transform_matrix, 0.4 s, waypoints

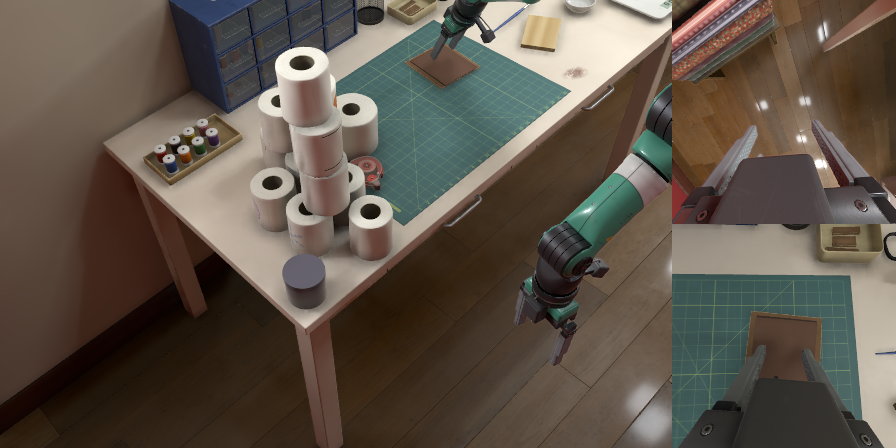R 36 -606 805, 5 -40 -92, -99 -13 0, 53. L 421 199 866, 0 0 -100, 0 -100 0, 80. Base. Camera 977 593 1923, -28 -58 -77, -87 50 -5
right matrix: 0.122 -0.991 0.051 0.036 -0.907 -0.132 -0.400 -0.606 0.403 0.002 -0.915 0.805; gripper: 0.053
left matrix: 1.000 0.000 -0.002 0.421 0.000 -1.000 0.000 0.199 -0.002 0.000 -1.000 0.866; gripper: 0.080
base: 0.000 0.000 0.000

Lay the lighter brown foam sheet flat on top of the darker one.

right matrix: 0.122 -0.991 0.052 0.030 -0.900 -0.133 -0.416 -0.561 0.419 0.004 -0.908 0.839; gripper: 0.080
